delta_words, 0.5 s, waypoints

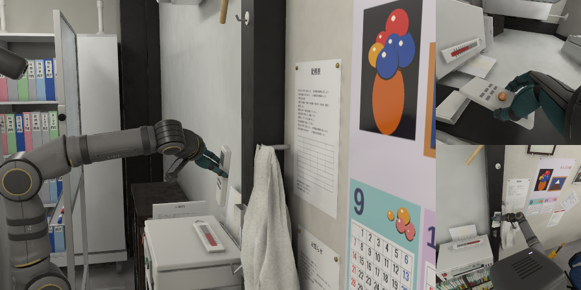R 7 227 1130, 75 60 26, -20 -18 96, 44, tips 13 11 105, 17 67 105, 4 67 105. Camera 662, 0 14 99, 100 1 0

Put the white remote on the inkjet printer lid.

R left 34 down 52 away 42 tipaway 29 cw 7 tipleft 21 close 14t503534490i499478494m500487497
